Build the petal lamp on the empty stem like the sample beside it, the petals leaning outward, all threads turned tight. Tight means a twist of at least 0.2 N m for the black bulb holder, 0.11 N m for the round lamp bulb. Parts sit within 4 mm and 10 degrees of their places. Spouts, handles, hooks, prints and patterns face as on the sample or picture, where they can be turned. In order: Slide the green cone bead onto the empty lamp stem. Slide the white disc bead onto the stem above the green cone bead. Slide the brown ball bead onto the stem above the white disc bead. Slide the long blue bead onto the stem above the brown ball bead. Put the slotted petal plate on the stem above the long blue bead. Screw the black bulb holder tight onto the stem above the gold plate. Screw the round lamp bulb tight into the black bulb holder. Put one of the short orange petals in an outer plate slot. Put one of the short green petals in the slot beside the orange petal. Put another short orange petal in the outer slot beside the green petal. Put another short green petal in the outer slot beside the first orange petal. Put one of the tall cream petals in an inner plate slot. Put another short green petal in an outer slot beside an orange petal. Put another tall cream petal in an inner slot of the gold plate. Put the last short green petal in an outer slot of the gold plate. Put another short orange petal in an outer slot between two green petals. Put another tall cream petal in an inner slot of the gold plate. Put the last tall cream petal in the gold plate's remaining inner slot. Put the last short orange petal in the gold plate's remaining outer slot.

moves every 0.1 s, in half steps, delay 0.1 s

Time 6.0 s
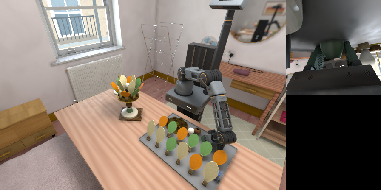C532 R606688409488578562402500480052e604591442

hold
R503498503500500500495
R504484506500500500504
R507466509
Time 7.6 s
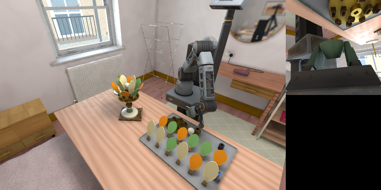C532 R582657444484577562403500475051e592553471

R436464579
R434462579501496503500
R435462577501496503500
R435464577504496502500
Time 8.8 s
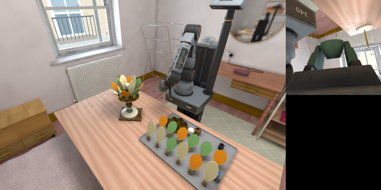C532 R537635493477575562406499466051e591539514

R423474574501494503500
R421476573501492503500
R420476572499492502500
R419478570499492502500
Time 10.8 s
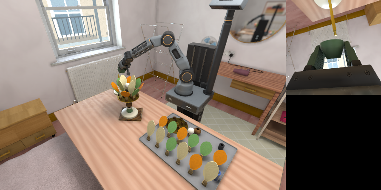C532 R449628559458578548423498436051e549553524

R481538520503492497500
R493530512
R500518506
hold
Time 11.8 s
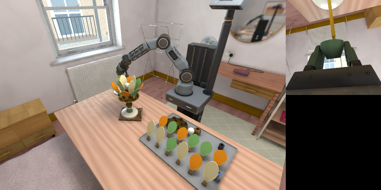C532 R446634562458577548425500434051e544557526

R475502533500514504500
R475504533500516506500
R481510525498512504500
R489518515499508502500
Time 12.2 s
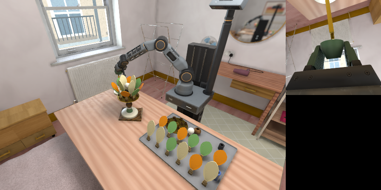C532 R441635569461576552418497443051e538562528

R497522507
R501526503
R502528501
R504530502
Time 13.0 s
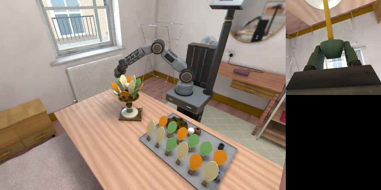C532 R440647569462576552417497445051e533568529

R501566503
R501566503
R501566503
R501566503
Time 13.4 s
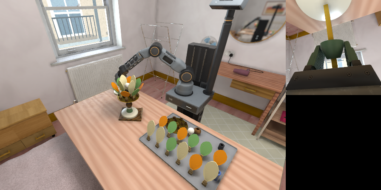C532 R440661569462576552417496444051e528574530

R501568503
R501566503
R501558503
R501548503
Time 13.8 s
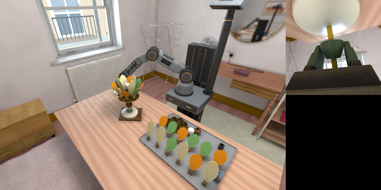C532 R440675569462576552417497445051e524583531

R501536503
R501524503
R501512503
R501504503
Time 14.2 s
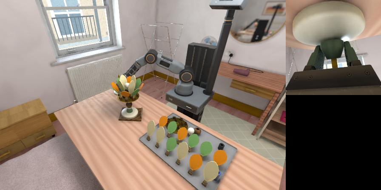C532 R440682569462576553417497445051e522586532

hold
hold
R504502502500500500500
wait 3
R504502502500500500518
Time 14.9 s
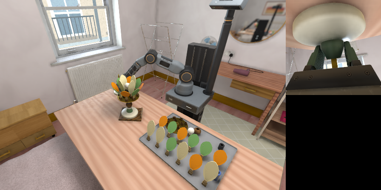C532 R440682569462576553417497445051e522586532

hold
hold
hold
hold
hold
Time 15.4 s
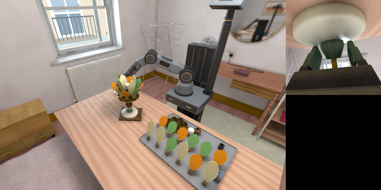C532 R440682569462576553417497445069e522586532

R504496502
R505480504
R505460504499500502500
R505438504
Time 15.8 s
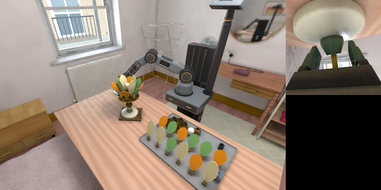C532 R440677570462576552417497445069e524583532

R506428500
R512434492
R520442478
R532440461
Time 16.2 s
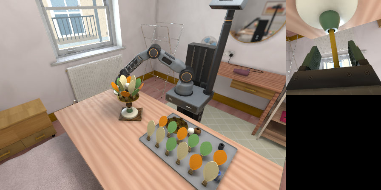C532 R442663567462576552417496444069e530572529

R543434449501498498500
R556436445500494496500
R565442443500492496500
R572448442500490496500
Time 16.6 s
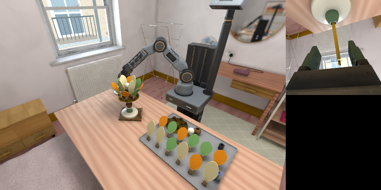C532 R453649555461577551419498441069e542558523

R576452443499488493500
R576454443499488493500
R576454443499488493500
R577454441499488493500
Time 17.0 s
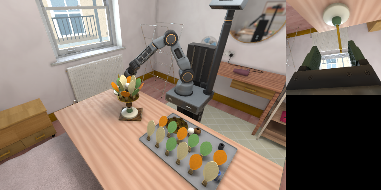C532 R469638542460579547425501434069e559546517

R577454441499488493500
R575454440499488493500
R575456440499488493500
R576460439499486493500
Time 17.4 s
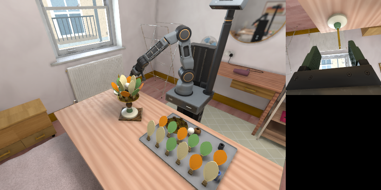C532 R485627528459581543431504427069e580540514

R577466437500484494500
R576470432500484494500
R577474430500484496495
R577480430500482496500
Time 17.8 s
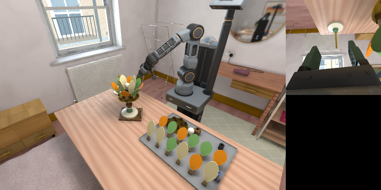C532 R502621513457582538441507420069e599539517

R576486428500480496500
R575490425502480496500
R573494424501480498500
R572500422501478498496
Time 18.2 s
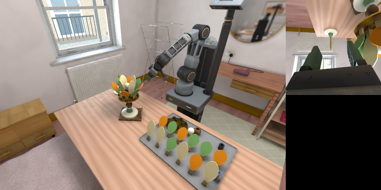C532 R518618496454582533454509412064e609542526

R573504420501478498500
R571510419503476499500
R569512418503476499500
R569518418503476499500
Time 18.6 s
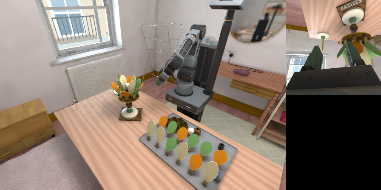C532 R533620478449582526470511405060e604542533

R568522416502476501500
R568524416500476500500
R568526416500476500500
R567528418502474501500
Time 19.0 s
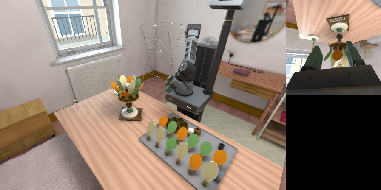C532 R547624460445581517487512402060e595540526

R568530416502474501500
R568532416500476500500
R568534416500476500500
R568534416498474499500
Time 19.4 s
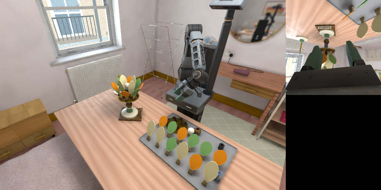C532 R561631442442581508505514401060e592539510

R568536416497474501500
R567538418497476501500
R567542418497476501500
R569544418496474500500
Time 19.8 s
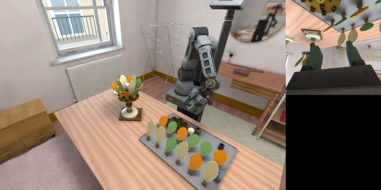C532 R575638424440580496523513403060e596543493

R568544420496474500500
R568546422494476500500
R568550422494476500500
R568554422492474499500
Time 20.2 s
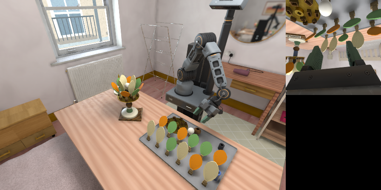C532 R590648408442580483540510409060e603549478

R567554424492476499500
R566554426492476499500
R569556425492476499500
R566556426490476498500
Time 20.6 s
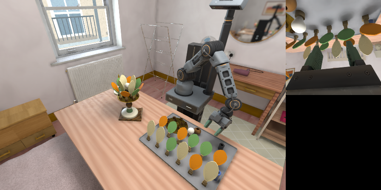C532 R604659391447579469555505417060e611560466

R560554434492478499500
R548548448494482500500
R534544466494488498500
R518538484496494498500
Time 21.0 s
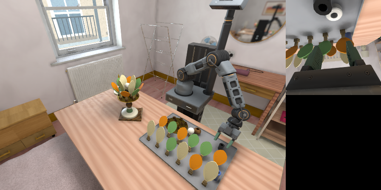C532 R614669380452577459565501424060e617570458

R506530496
hold
R501506503
hold
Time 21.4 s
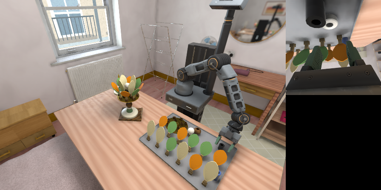C532 R614673379452577458566500425060e618572456

hold
hold
hold
R499502502
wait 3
R501514503
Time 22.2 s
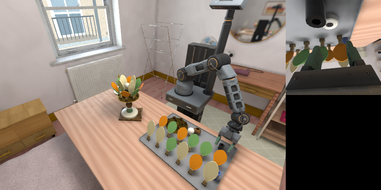C532 R614673379452577458566500425060e617572456

R503526503
R503538503
R503544503
R501546503
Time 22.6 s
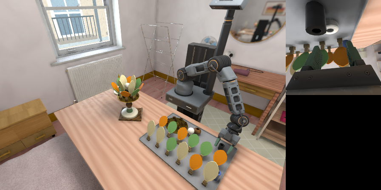C532 R614679379452577458566500425060e619577454

R501542503498498499494
R501532503
R501522503500500500500
R501512503
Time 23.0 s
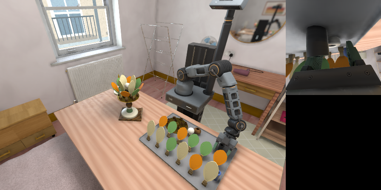C532 R614686379453577457566499425060e620582451

hold
R500502504500500500494
hold
R501500503500500500494
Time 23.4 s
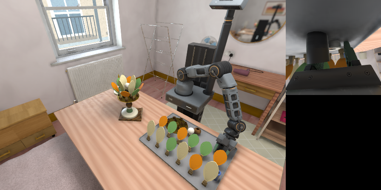C532 R614687379453577458566500425048e620582451

R501500503
R501502503500500500494
R501502503
hold
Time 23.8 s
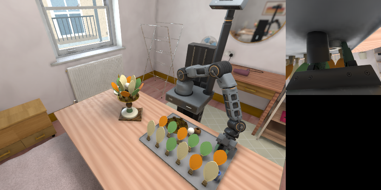C532 R614687379453577458566500425039e620582451

R501500503
R501484503500500500494
R501464503
R498444504499502502500
R492430508499504502500
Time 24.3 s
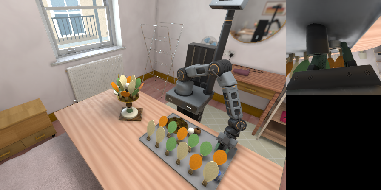C532 R614682379453577458566500425039e619577454

R479426519502510501500
R461428531506520502500
R445436544507528505500
R433438552507532505500
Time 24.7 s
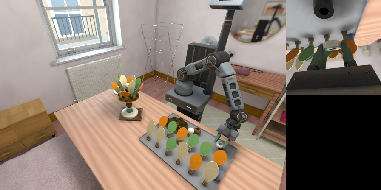C532 R608666383448577464558502419039e614565461

R428440558507534505500
R427442560507534505500
R430446564507534505500
R430450568507532505500
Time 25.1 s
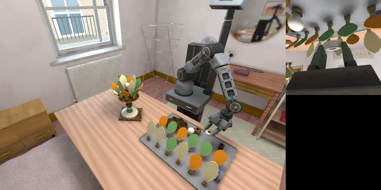C532 R592653396439577482537507407039e606556469

R430454575505528504500
R431460577505526504500
R434462581503526503500
R435466581503526503500
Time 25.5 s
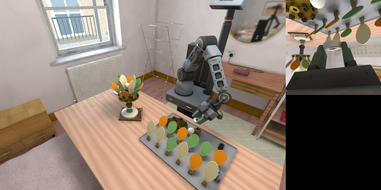C532 R577643411435576498517511402039e599548480

R435466583502524505500
R435468583502522505500
R436470584503520503500
R436472586501520503500
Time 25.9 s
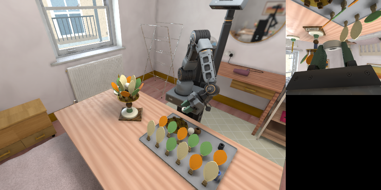C532 R562635429434574510499513401039e593542493

R438474587500520504500
R439474587502520505500
R439474587503520503500
R439476587501520503500
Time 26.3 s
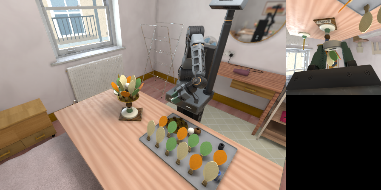C532 R548630447434573520485514402039e591540508

R439476587500518504500
R439478587500518504500
R439478587501518503500
R439478587501518503500
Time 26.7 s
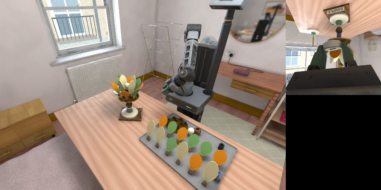C532 R534625465437572529471513405039e594539520

R437480588500518504500
R437482588500516504500
R438482587498516504500
R436484586498518504500
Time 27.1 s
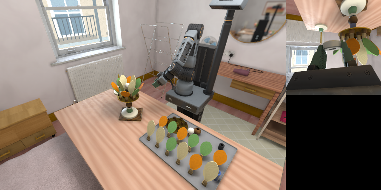C532 R520621484440571537459512409039e600540524

R433486587499518502500
R433490587499518502500
R433492587498516504500
R432494584498516504500
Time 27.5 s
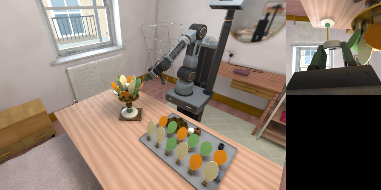C532 R506618502444571543448511416039e600540519

R429496585499516502500
R428500584497516501500
R426504582497516503500
R427510580497516503500
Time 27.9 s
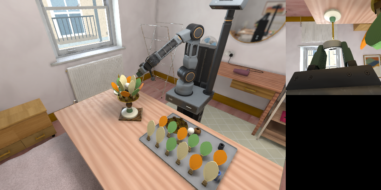C532 R490617520449571549438508422039e589539515

R425514579496516500500
R424518577496516500500
R423524574495516502500
R422528571493514501500
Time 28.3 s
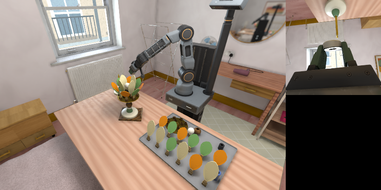C532 R474620536455573552429506430039e571542515

R422530571494514500500
R422532571494514500500
R423532570493514501500
R426530567495512502500
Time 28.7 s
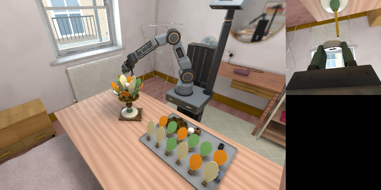C532 R457626551461576553421503438039e552550520

R439528557495510502500
R456526542496508500500
R475524524
R491524511499502502500
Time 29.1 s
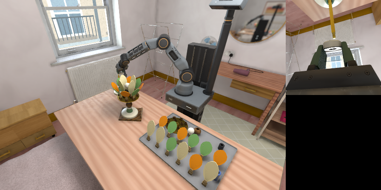C532 R445631561465577553417501444039e542558525

R500516504
hold
hold
R501502503
hold
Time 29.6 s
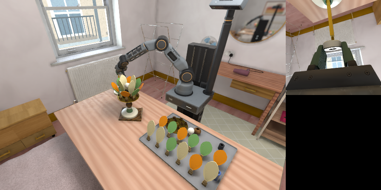C532 R444634562464577553417500444039e541559525

R498502510
R491502520500500504500
R485504531500500506500
R482504533500500506500
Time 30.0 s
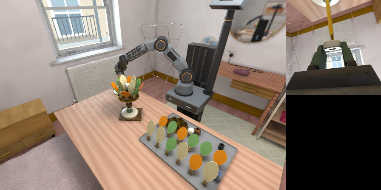C532 R442634565463576553417498444039e539560526

R486508529500500506500
R493516517
R499522508
R501526503
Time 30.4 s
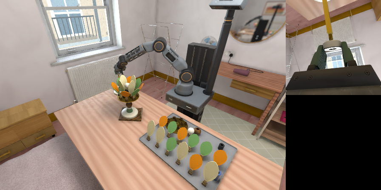C532 R440637569461575553417496444039e537563528

R502526501
R502526501
R504530502
R503534503
